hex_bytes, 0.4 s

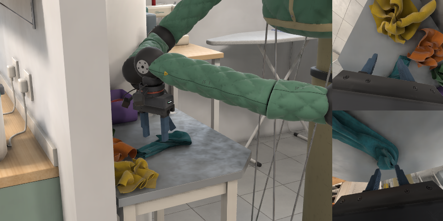R 4 494 1450, 48 88 8, -22 3 98, 40. L -37 462 1267, 4 100 5, -81 0 59, 56. Base. Camera 560, 0 30 96, 100 2 0

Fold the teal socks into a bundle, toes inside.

7778C083B85698376FA358008008008008008007E4800800800
